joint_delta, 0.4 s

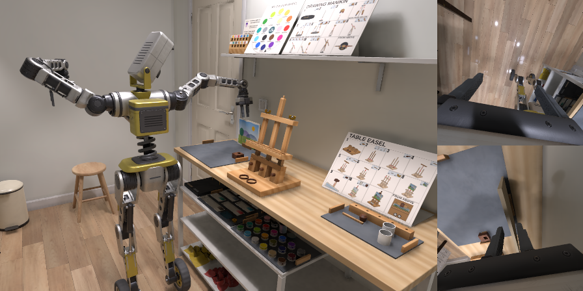R joints 121 49 88 59 -133 -79 79, 87 -738 223, -26 1 -97, -5 -100 0, 27. L joints -20 126 35 105 125 -90 32, 382 315 329, 0 0 -100, 0 -100 0, 110. Torso joints 466. Base. Camera -1473 523 612, 79 -53 -29, -55 -83 3

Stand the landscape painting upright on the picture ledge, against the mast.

R458513546517517539496500
